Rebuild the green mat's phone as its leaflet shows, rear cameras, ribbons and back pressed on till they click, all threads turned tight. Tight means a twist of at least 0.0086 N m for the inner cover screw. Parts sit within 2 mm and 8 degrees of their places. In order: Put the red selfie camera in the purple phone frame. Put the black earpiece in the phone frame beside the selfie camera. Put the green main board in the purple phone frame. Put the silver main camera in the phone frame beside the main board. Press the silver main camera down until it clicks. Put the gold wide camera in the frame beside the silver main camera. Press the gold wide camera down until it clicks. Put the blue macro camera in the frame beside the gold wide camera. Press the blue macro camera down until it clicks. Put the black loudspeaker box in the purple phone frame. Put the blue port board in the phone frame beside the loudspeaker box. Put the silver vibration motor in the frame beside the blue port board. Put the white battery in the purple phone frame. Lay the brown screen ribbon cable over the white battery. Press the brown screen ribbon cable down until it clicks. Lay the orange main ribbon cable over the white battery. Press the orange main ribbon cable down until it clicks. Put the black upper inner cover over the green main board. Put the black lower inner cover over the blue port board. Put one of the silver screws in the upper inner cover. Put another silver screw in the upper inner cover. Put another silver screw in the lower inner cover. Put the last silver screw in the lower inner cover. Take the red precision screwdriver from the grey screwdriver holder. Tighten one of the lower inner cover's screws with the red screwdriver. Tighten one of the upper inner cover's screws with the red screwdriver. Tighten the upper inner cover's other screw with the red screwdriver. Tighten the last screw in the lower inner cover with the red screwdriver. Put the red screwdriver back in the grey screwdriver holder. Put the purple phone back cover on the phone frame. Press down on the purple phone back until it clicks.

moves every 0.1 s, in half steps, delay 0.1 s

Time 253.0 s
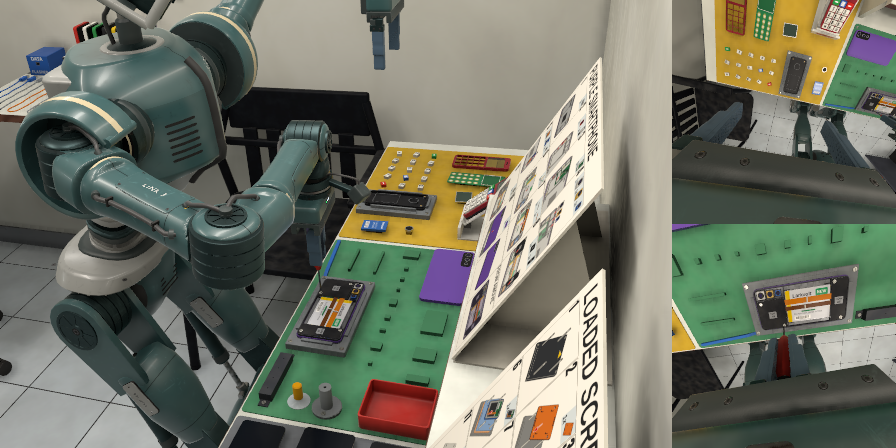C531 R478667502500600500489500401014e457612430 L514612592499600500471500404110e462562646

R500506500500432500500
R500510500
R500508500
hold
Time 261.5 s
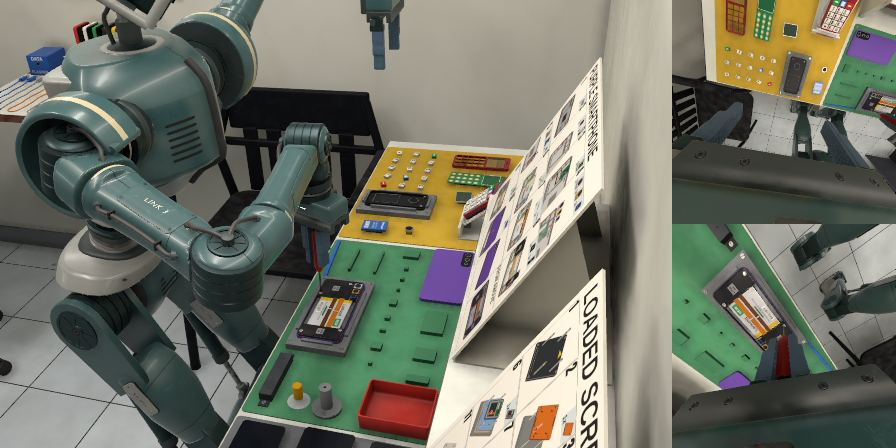C531 R478668502500600500429500570014e456621431 L514612592499600500471500404110e462562646

R500502500500568500500e499500498
R500502500500556500500
R500502500500554500500
R500502500500554500500
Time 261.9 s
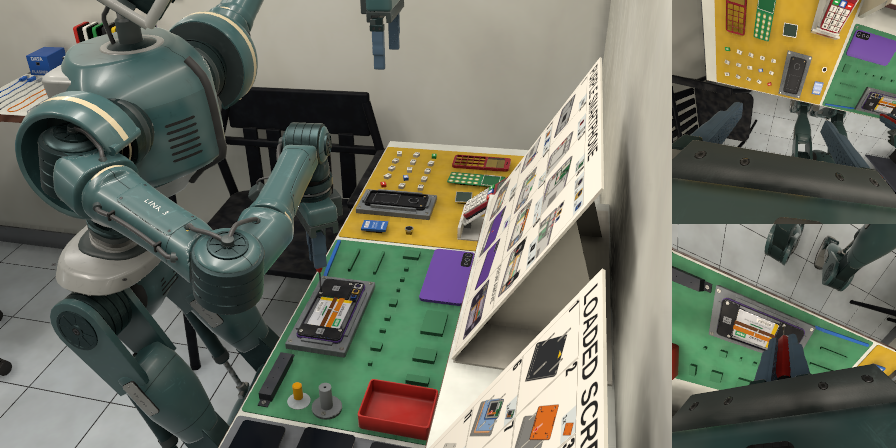C531 R478668502500600500471500596014e456622431 L514612592499600500471500404110e462562646

R500502500501554502500
R500502500501552502500
R500502500500552500500
R500502500500554500500
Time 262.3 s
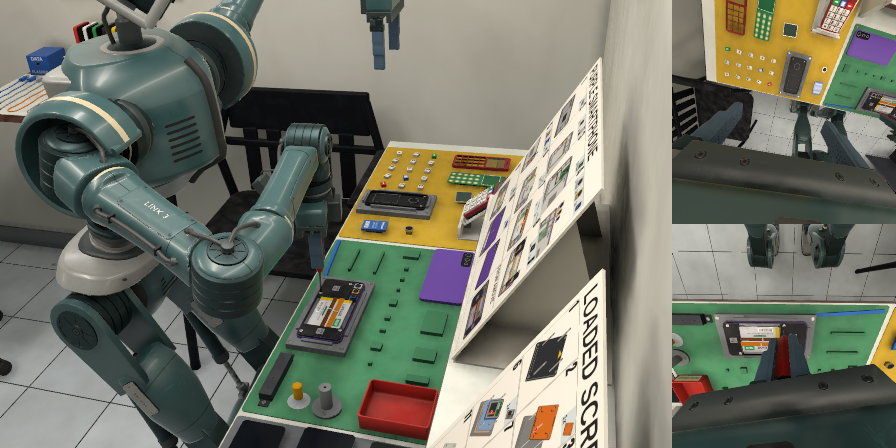C531 R478668502500600500510500599014e455623431 L514612592499600500471500404110e462562646

R500502500500554500500
R500502500500554500500
R500502500500554500500
R500502500500552500500
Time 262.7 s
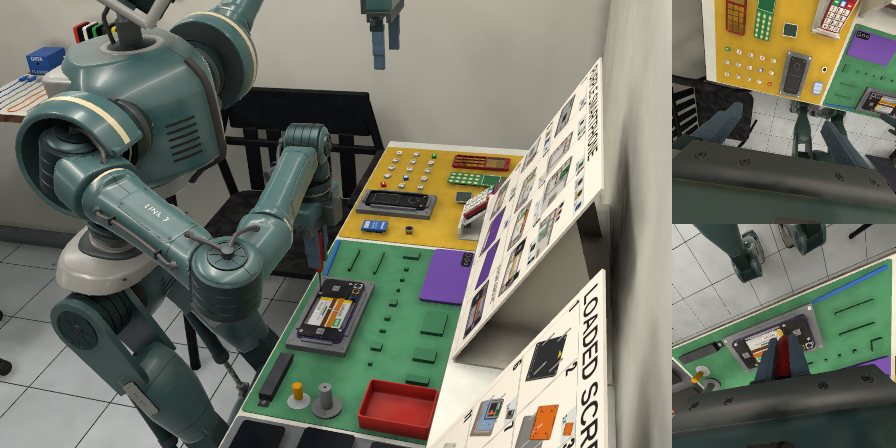C531 R478668502500600500548500588014e455625432 L514612592499600500471500404110e462562646

R500502500500550500500e501498502
R500502500500538500500e503484498
R500502500500526500500
R500500500500494500500e498506501
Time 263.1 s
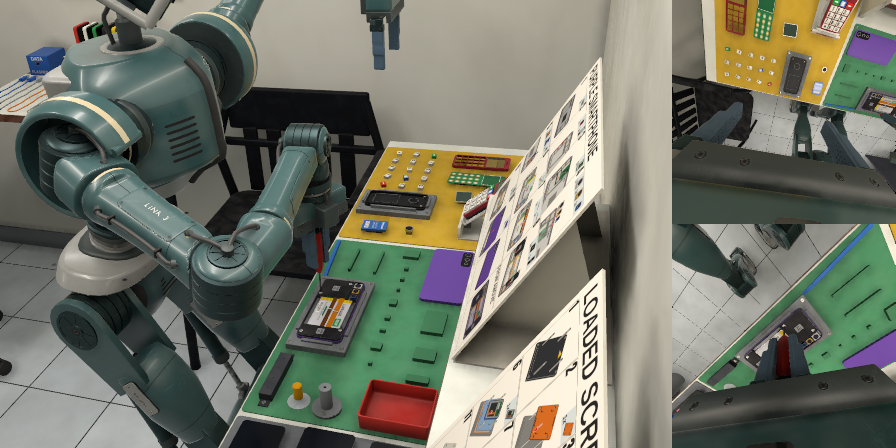C531 R478668502500600500573500568014e455624431 L514612592499600500471500404110e462562646

hold
hold
hold
hold
R500490496
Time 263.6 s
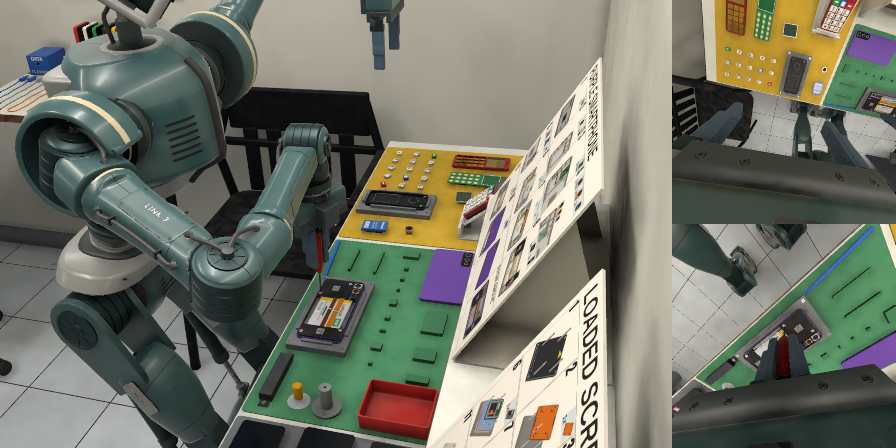C531 R478668502500600500570500571014e455625432 L514612592499600500471500404110e462562646

R498480492500492500500
R496484486500458500500
R496494481500420500500
R495498480500402500500
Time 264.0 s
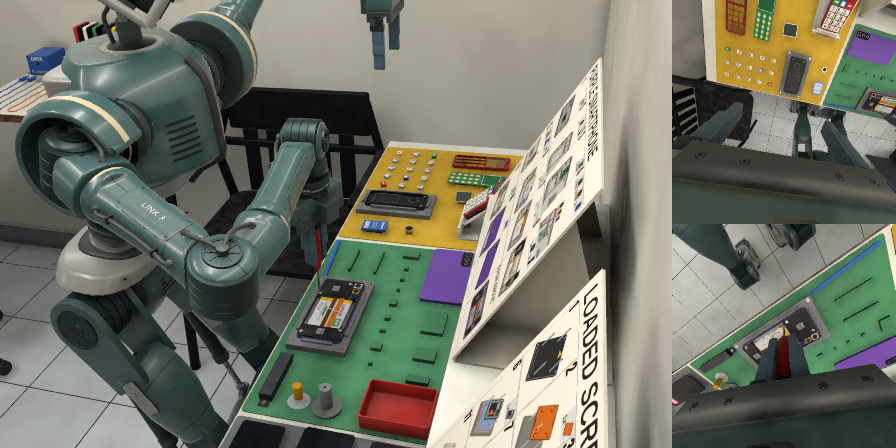C531 R477666500500600500553500585014e454623430 L514612592499600500471500404110e462562646

R495498480500400500500
R494500478500400500500
R494500478500398500500
R493500481500398500500
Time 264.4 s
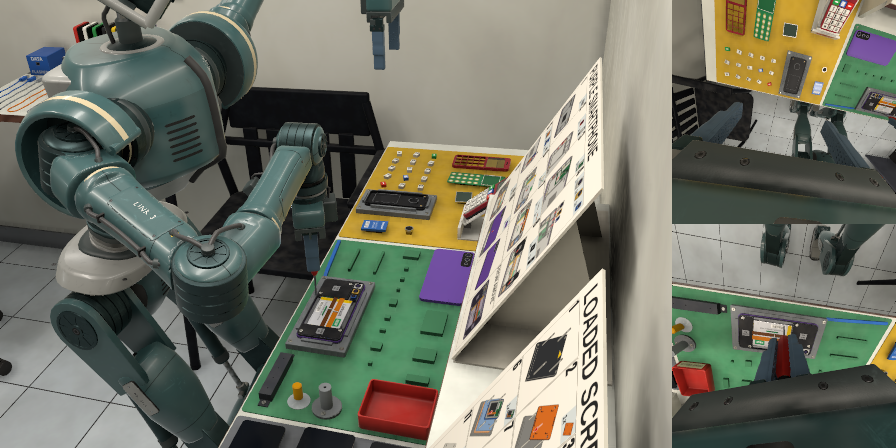C531 R476665495500600500483500598014e451621426 L514612592499600500471500404110e462562646

R495500480500398500500
R495500480500398500500
R494498478500398500500
R493498481500400500500
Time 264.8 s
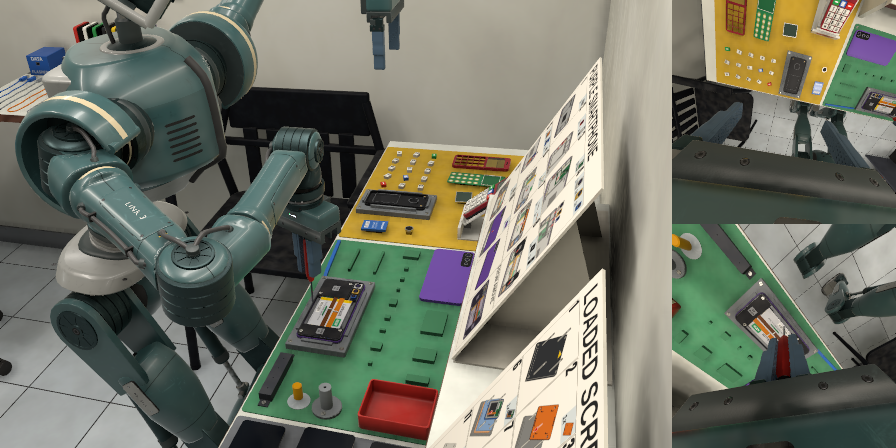C531 R475665491500600500420500560014e448619422 L514612592499600500471500404110e462562646

R495500480500398500500
R495500480500396500500
R495500480501398502500
R493500481501398502500
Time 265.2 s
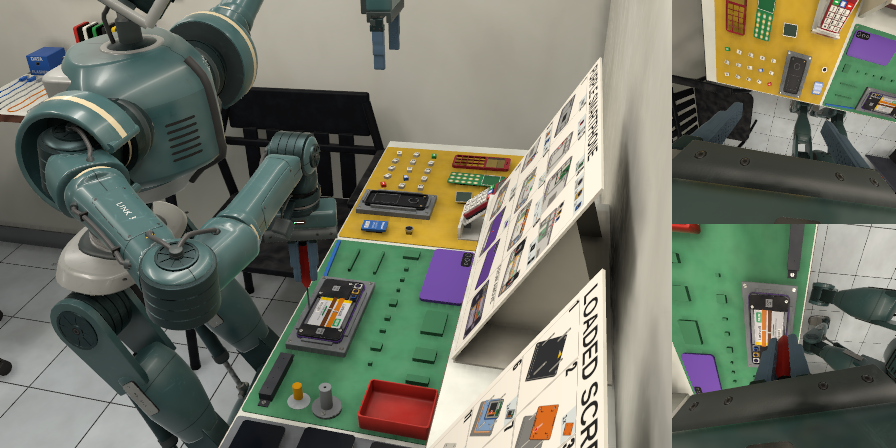C531 R473665487500600500401500489014e444617419 L514612592499600500471500404110e462562646

R495500480500398500500
R496500481500398500500
R496500486500398500500e489486490
R496500489500398500500
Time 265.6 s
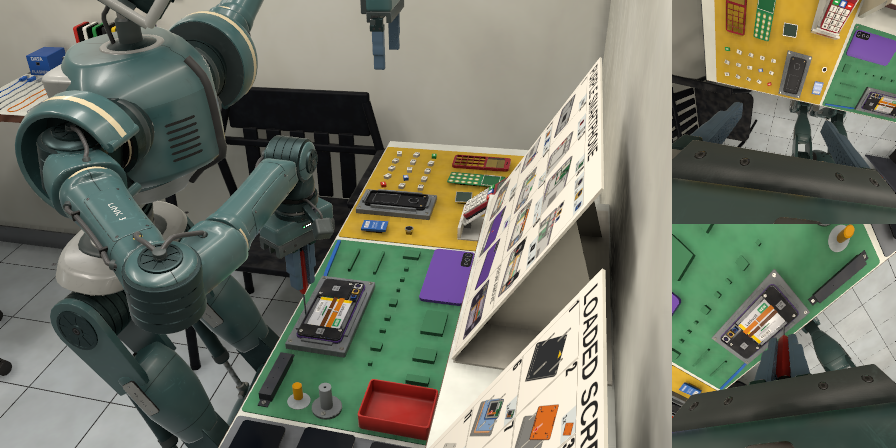C531 R472665483499600500434499425014e441616416 L514612592499600500471500404110e462562646

R497498488500398500500
R496500486500398500500
R496500486500398500500
R496500489500398500500
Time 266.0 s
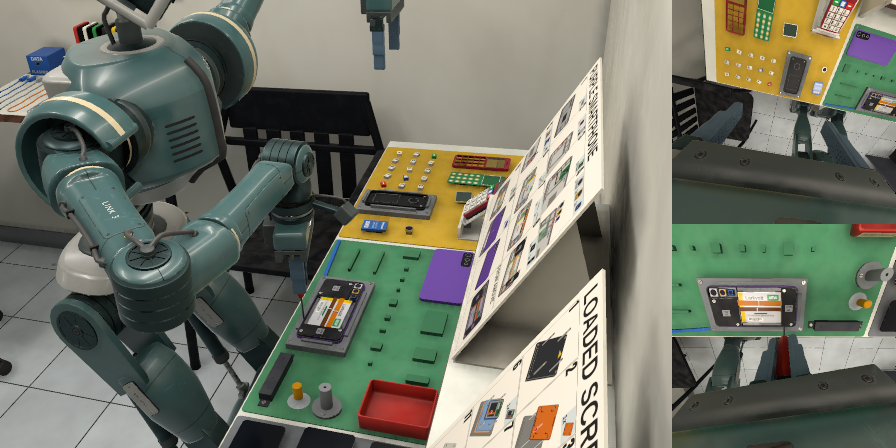C531 R471665480500600499503500400014e438614414 L514612592499600500471500404110e462562646

R496500489500402500500
R497506488500424500500
R497508488500448500500
R498506492500474500500
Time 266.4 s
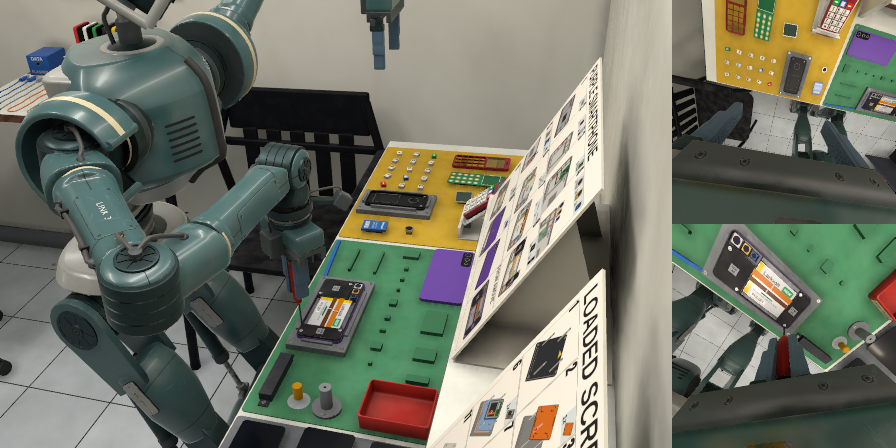C531 R470666477500600500561500421014e435613412 L514612592499600500471500404110e462562646

hold
hold
R500500500500500500500
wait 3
R500502500500496500500
R500504500500492500500
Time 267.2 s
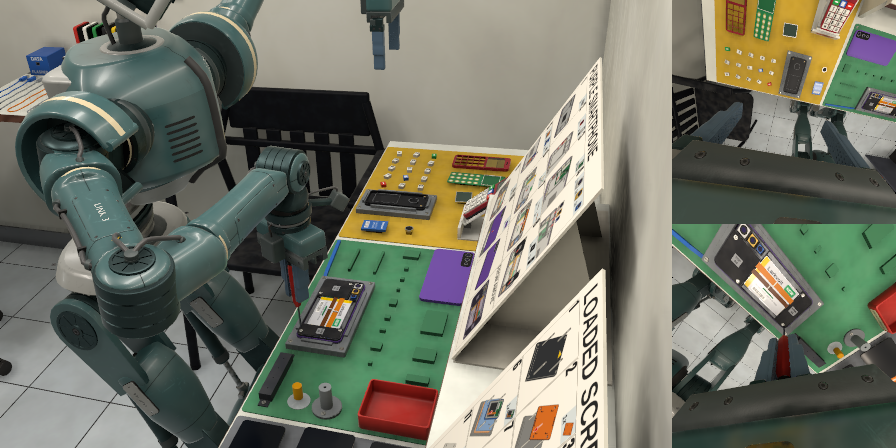C531 R470666477500600500567500426014e434613412 L514612592499600500471500404110e462562646

R500506500500490500500
R498506501502486499500
R498506501502486499500
R500504500500490500500
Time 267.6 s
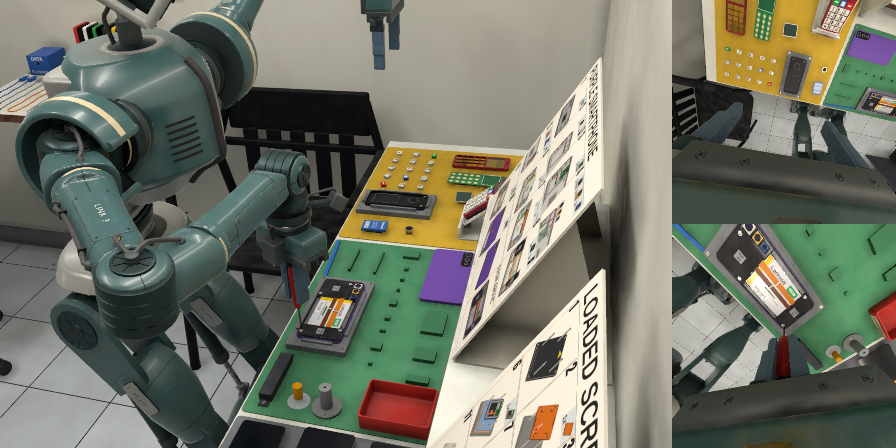C531 R470668477500600500572500431014e434614412 L514612592499600500471500404110e462562646

R500504500500494500500
R500504500500502500500
R500504500500544500500e499500498
R500504500500588500500
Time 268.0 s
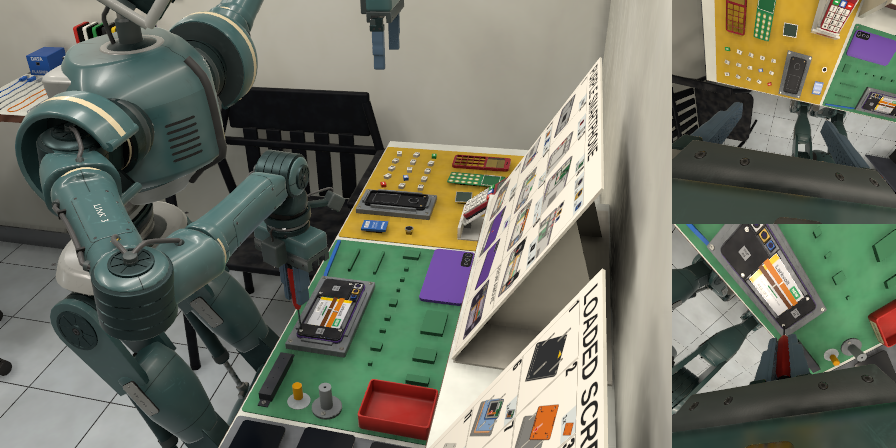C531 R470668477501600500575500434014e434614411 L514612592499600500471500404110e462562646

R500504500500610500500
R500504500501612502500
R500504500501614502500e499502498
R500504500500614500500
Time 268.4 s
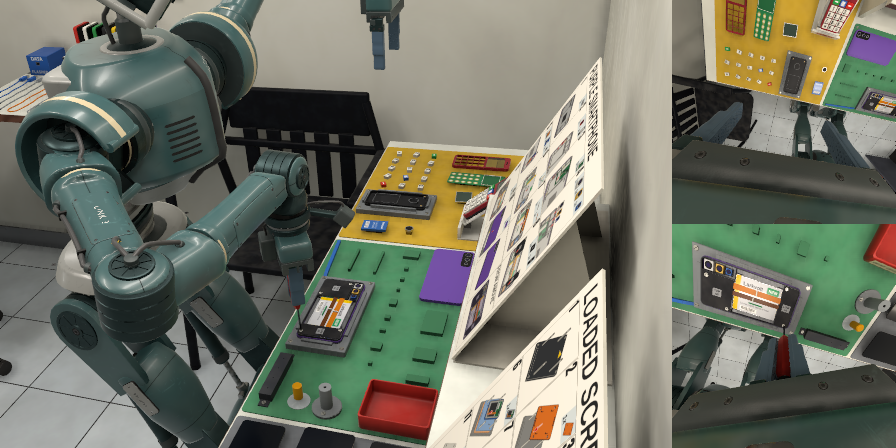C531 R470668477500600500514500401014e434615412 L514612592499600500471500404110e462562646

R500504500500616500500
R500504500500614500500
R500504500500616500500
R500504500500616500500
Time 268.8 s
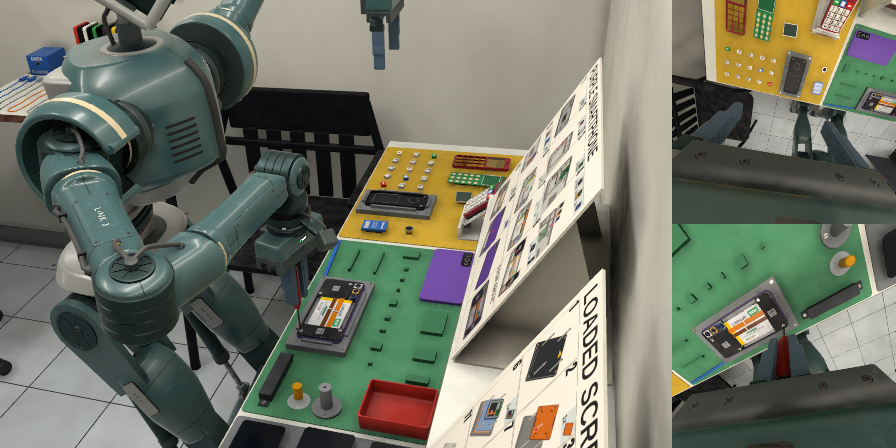C531 R470668477500600500437500423014e434616412 L514612592499600500471500404110e462563646

R502504499500616500500
R502504499500614500500
R502504499500614500500
R502504499499614498500e497504499
